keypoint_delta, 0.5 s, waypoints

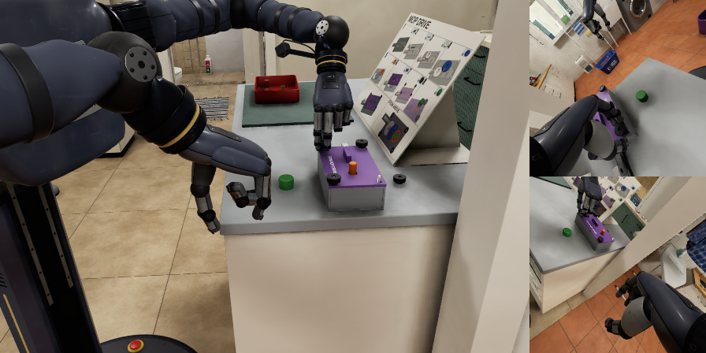R -47 280 449, 0 100 0, 90 0 43, 27, tips 15 17 124, 15 75 125, 6 43 74, -10 41 66, -21 39 59. L 107 335 821, 0 100 1, 11 -1 99, 28, tips 15 -25 124, 24 -68 125, 6 -68 125, -10 -42 57, -22 -41 52. Base. Camera 1286, -2 45 89, 100 4 0

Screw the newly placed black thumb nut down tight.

R500500499504500503496500499t500500500i500500500m500500500l500499499 L499500500460501491539501506t500502500i500497500m500498500r500501508l501502507 B500500500
